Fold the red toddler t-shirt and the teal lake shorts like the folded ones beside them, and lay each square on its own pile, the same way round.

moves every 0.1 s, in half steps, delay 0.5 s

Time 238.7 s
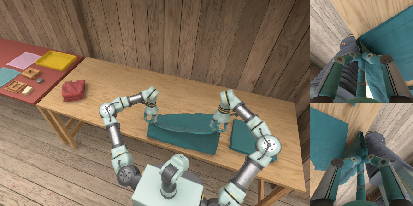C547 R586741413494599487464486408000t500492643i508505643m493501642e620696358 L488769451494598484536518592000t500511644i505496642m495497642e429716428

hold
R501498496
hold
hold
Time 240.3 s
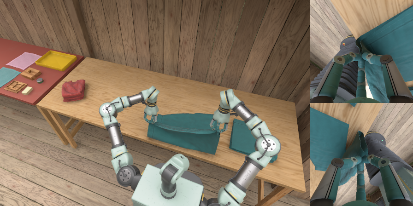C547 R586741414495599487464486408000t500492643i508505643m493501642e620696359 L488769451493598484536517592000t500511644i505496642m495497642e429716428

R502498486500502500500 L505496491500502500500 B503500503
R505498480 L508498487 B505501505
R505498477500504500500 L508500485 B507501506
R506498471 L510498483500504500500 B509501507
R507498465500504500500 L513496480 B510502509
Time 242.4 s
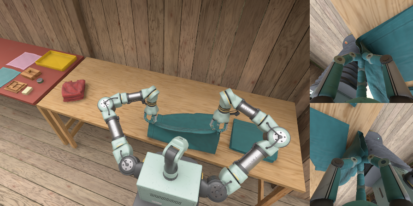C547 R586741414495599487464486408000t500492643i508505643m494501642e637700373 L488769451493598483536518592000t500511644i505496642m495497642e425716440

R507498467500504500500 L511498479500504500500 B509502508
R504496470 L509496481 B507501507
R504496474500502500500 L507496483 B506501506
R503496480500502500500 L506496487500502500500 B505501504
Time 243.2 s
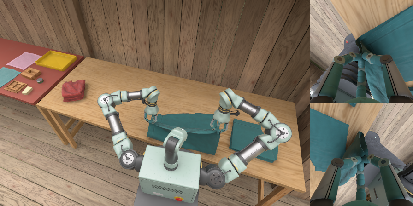C547 R586741414495599487464486408000t500492643i508505643m494501642e643703380 L489769451493598484536518592000t500511644i505496642m495497642e424716446

hold
hold
hold
hold
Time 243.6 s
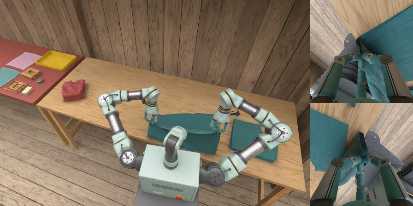C547 R587741413495599486464485408000t500492643i508505643m494501642e644703381 L489769451493598483536518592000t500511644i505496642m495497642e424716447

hold
hold
hold
hold
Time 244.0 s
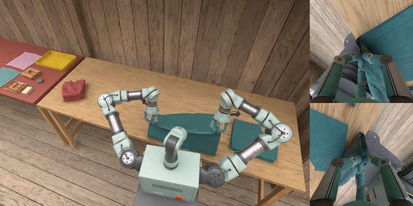C547 R587741413495599486464485408000t500492643i508505643m494501642e644703381 L489769451493598483536518592000t500511644i505496642m495497642e424716447

hold
hold
hold
hold
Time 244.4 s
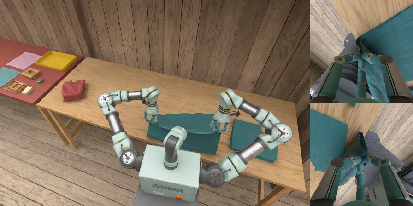C547 R587741413495599486464485408000t500492643i508505643m494501642e644703381 L489769451493598483536518592000t500511644i505496642m495497642e424716447

hold
hold
hold
hold
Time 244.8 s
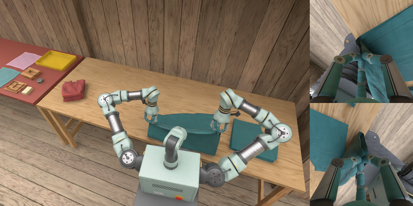C547 R587741413495599486464485408000t500492643i508505643m494501642e644703381 L489769451493598483536518592000t500511644i505496642m495497642e424716447

hold
R501496504 L502498502
R504498515 L503500507498500500500
R506498525498498502500 L504502513496500501500
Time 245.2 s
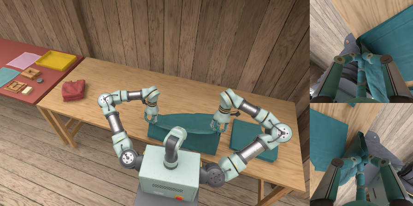C547 R587741413495599486464485408000t500492643i508505643m494501642e644703381 L489769451493598483536518592000t500511644i505496642m495497642e424716447

R508500531 L505504519
R510500540496496501500 L507506523496500501500
R514502544496496501500 L508510525496500501500
R515504549496496501500 L508512527493500503500
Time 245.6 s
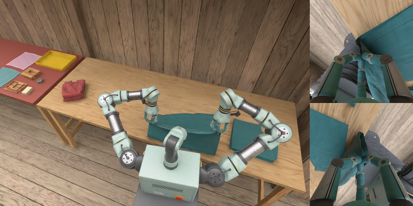C547 R587741413495599486464485408000t500492643i508505643m494501642e644703381 L489769451493598483536518592000t500511644i505496642m495497642e424716447

R515506551496496501500 L510512530493500503500
R513508550496496501500 L510514528493500503500
R513510550 L510516528496498501500
R513518548498498502500 L510518528496498501500
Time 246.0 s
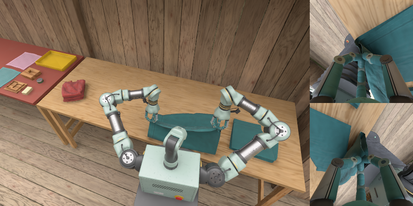C547 R588741419494599485465483408000t500492643i508505643m494501642e642703383 L490770454492598481536521591000t500511644i505496642m495497642e426716449

R514528546498498502500 L508520527496500501500
R512538546 L508522527495500503500
R512546546500498502500 L510524528495500503500
R512552544500498502500 L510526528496500501500
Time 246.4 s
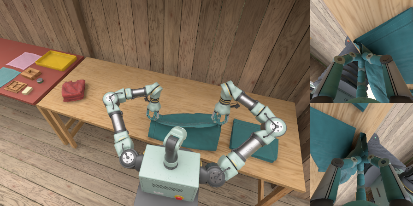C547 R591743429493598481468480408000t500492643i508505643m494501642e640702388 L492773460491597476535525590000t500511644i505496642m495497642e431717451

R514556544500496500500 L508526527494500501500
R514556544498498500500 L508526525496500501500
R512554546498498500500 L508524525496500501500
R512552546500498500500 L508524525496500501500
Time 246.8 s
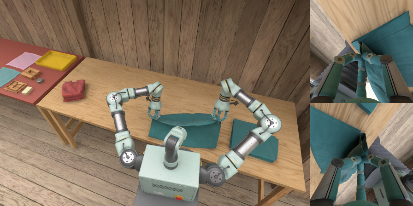C547 R594748438492597479469477408000t500492643i508505643m494501642e638704393 L494777465490596473535529589000t500511644i505496642m495497642e435719453

R513550548502496500500 L508522525
R513550548 L507522523498500502500
R513550548502498500500 L507522523
R513550548 L509520522
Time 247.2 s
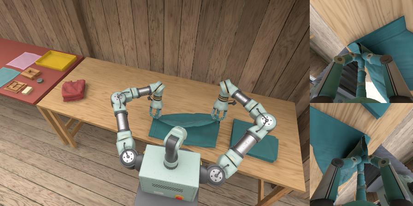C547 R596758447492597478471476407000t500492643i508505643m494501642e636710399 L496782471488594469534533588000t500511644i505496642m495497642e440722455

R513548548502498500500 L507520521498500500500
R513548548 L507520521
R514548546504498499500 L507520521498500502500
R514544544504498499500 L507518519
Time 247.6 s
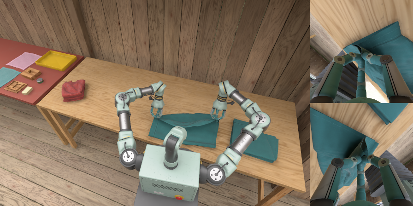C547 R599768456491597477472476407000t500492643i508504643m494501642e633715405 L497787476487594467534535587000t500511644i505496642m495497642e445724457

R512542544504498499500 L508516517
R512540542 L506516517
R512538542504498499500 L506516517
R512536540504498499500 L504516517
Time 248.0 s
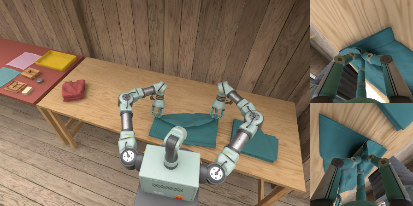C547 R601778466491597478474476407000t500492643i508504643m494501642e629720411 L499791480487593466534537587000t500511644i505496642m495497642e450727458

R511532538504498499500 L504514515
R509528534 L504512513
R508524527502498498500 L503508508
R507518521 L501506506
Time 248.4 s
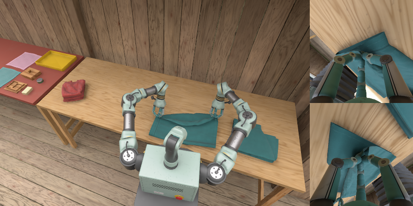C547 R604787474492597479475478406000t500492643i508504643m494501642e625725417 L501795484486593465533537587000t500511644i505496642m495497642e455729459

R504512515504498499500 L501504504
R501504508
R500500502
L498496498500500500500
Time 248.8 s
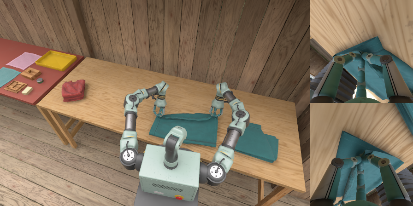C547 R606793482493598481476480405000t500492643i508505643m494501642e618730423 L502798487486593465533537587000t500511644i505496642m495497642e458731460

hold
hold
hold
L499498496
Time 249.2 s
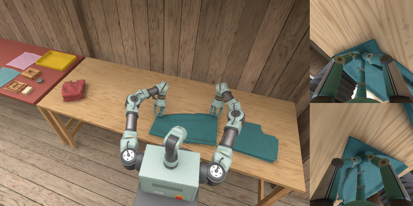C547 R608797486493598482477481405000t500492643i508505643m494501642e615733425 L502799489486593465533537587000t500511644i505496642m495497642e460732460

R497496495
hold
R497496495
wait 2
R498500498 L500500500
R500504502 L501502504
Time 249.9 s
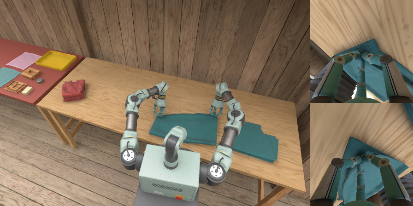C547 R608797486493598483477481405000t500492643i508505643m494501642e615733425 L502799489486593465533537587000t500511644i505496642m495497642e460732460

R501508506502500500500 L503504507
R503510508504502499500 L503506507
R503510508 L503506508
R503510508504500499500 L503506508
R503510508504500499500 L503506508
R503512508504500499500 L503506508
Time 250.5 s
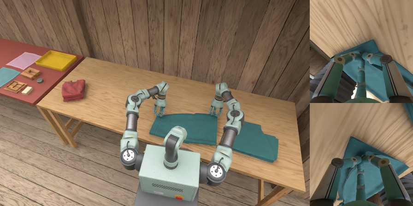C547 R608797487493598483477482405000t500492643i508505643m494501642e614733426 L502800490486593465533537587000t500511644i505496642m495497642e461732460

R505512509505500497500 L503506507
R503510508 L503506508
R503508507504500499500i473484477 L503506507500500500500
R501508504 L501504504
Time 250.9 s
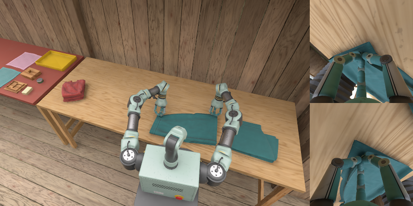C547 R608800489494599485476484404000t500492643i508505643m494501642e612735427 L503801492486593465533537587000t500511644i505496642m495497642e464734460

hold
L500500498
L498498498
hold
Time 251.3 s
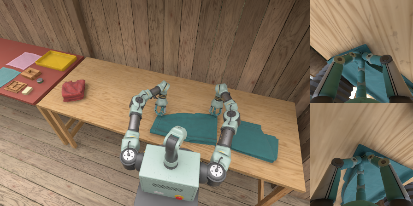C547 R609802492495599487476486404000t500492643i508505643m494501642e610737428 L504803494486593465533537587000t500511644i505496642m495497642e467735460

hold
hold
hold
L497498495
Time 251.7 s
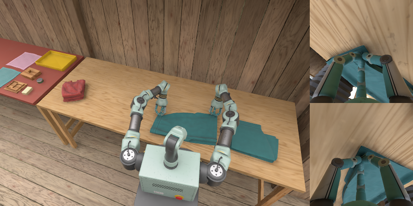C547 R610803493495599488476487404000t500492643i508505643m494501642e609738429 L504803495486593465533537587000t500511644i505496642m495497642e469736460

L495498495
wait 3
R499498496i473485478m524488480 Lt500478486i476515480m523514480
R498498498t500513492i480489485m518492487 L500496498t500484491i483511488m516509488
R498498498t500500499i496497497m503501498 Lt500497499i498502499m501501499
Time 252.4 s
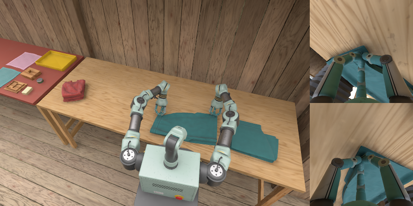C547 R610803493495599488476487404000t500492643i508505643m494501642e609738429 L504803495486593465533538587000t500511644i505496642m495497642e469736460

R498498500t500490503i508504503m491508504 L500494500t500507502i510495504m489494504
R500498500t500485504i512507504m487510505 L500496502t500512502i515493504m485491504
R500496502t500486504i513508504m485512505 L501496504t500513502i516492504m485491504
R502498502507500497500t500493501i507504501m492506502 L503498507505500497500t500507501i508496502m492495502
R503500507513500494500t500499500i502501500m497502501 L505498509511502495500t500501501i502499501m498499501
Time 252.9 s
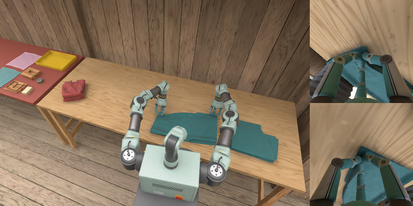C547 R610803493495599488476487404000t500492643i508505643m493501642e609738429 L504803495486593465533537587000t500511644i505496642m495497642e469736460

R505498509515500492500 L504498513515500494500t500499500i499500500
R504496513515500492500m501499500 L508496517519500493500t500499500
R504492513515500494500 L505492519520500491500
R504486513515500494500 L506488517522500491500
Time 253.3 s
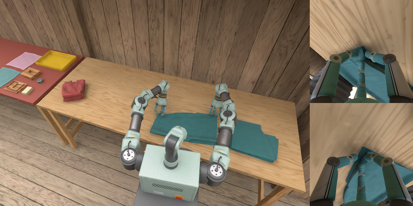C547 R610803494495599488476487404024t500479647i517510647m483510646e606739431 L504803496486593465533537587024t500521646i517490646m483490646e471736460

R501472508513500496500 L505476509519500493500
R498460502508500497500t500499500i501500500m499500500 L506466501517500492500t500501500m499499500
R491450495 L503454492513500494500
R488450488 L502452488511500495500
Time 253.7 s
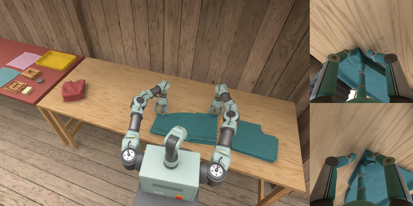C547 R612804497499600496475496403029t500478647i519511647m480512647e610738428 L506803499489596473535529589029t500523647i520489647m481489647e468736460

R490464488 L499464490
L501482494
hold
R498498498
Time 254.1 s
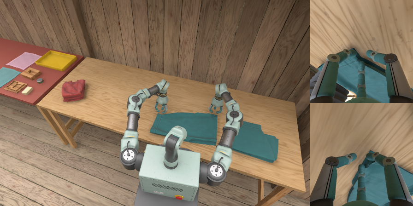C547 R612800500502600504475504403028t500478647i519511647m481511647e614735426 L507800502494599485536516592029t500523647i519489647m481489647e462733460

hold
Rt500499500i501501500 L499496496i501499500
R495494495502496500500 L499494490502496498500
R491492495500490500500t500498500i502501500m498501500 L504492486502490498500t500502500i502499500m498499500
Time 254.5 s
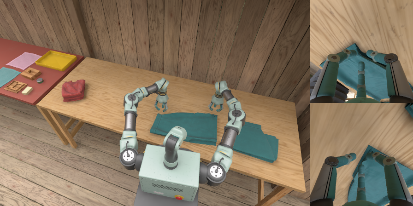C547 R611793499502600505475505403030t500477647i520511647m480512647e615731425 L508794501496599490536511593030t500523647i519489647m480488647e458729459

R486490496500486500500i501501500 L507490481502484500500
R480490495498482500500t500497500i502502500m497502500 L512486475502480500500t500503500i503498500m497498500
R477490495498478500500 L515484468504476501500
R475488494498474500500t500497500i503502500m497502500 L519484464504472501500t500503500i503498500m497498500
